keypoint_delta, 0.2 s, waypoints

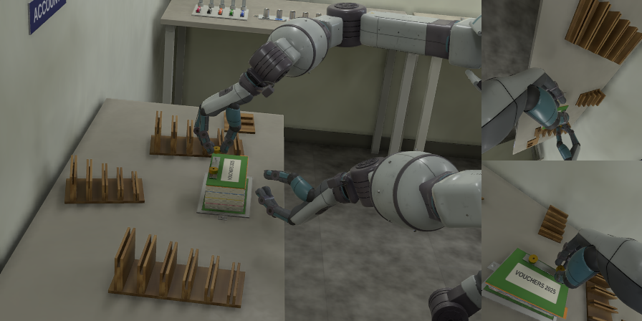R 4 787 1765, 0 100 0, -100 0 5, 14, tips 23 40 153, 34 73 155, 8 74 154. L 124 757 1503, -77 -12 63, 19 -98 4, 22, tips 21 -37 153, 30 -80 155, 6 -79 155. Base. Camera 907, 4 42 91, 100 -8 0

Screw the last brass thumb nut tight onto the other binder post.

R501509501485500501512500500t500512497i498493497m500495499 L500500501499500499499500499t500500500i500500500m499499499 B500500500
